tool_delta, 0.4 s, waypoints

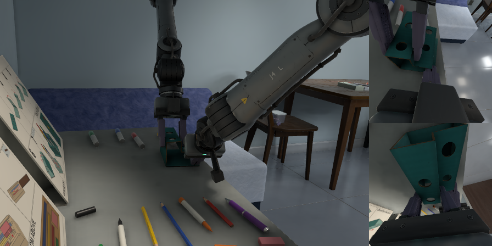R -15 299 880, 9 89 -45, 98 0 19, 46. L 50 336 865, -15 64 75, 98 1 19, 2. Base. Camera 362, 2 26 96, 100 -6 0

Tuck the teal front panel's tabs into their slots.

R500501500499500501512 L499500501500500500516 B500500500
